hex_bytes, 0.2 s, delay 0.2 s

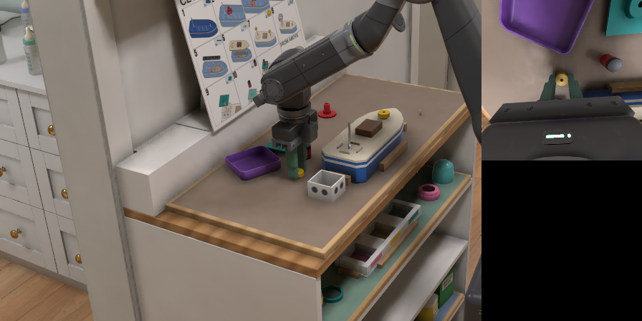R 55 822 1492, 0 100 0, 56 0 83, 23. Base. Camera 857, -4 47 88, 100 8 0

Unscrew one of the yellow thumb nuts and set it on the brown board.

800800800800800800A4D800800800
